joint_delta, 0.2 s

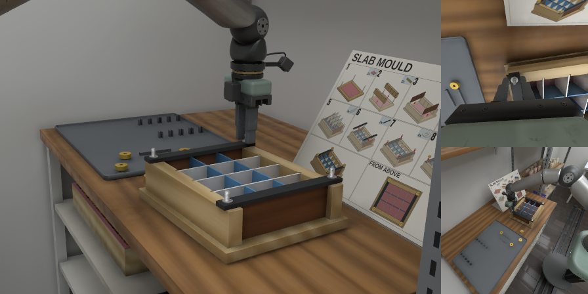R joints 7 56 21 66 -20 61 15, 697 49 101, 0 0 -100, 0 -100 0, 25. Torso joints 584. Base. Camera 128 -878 400, 46 84 -29, 88 -48 2

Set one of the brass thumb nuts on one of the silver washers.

R500494501499502507499500 B500500500
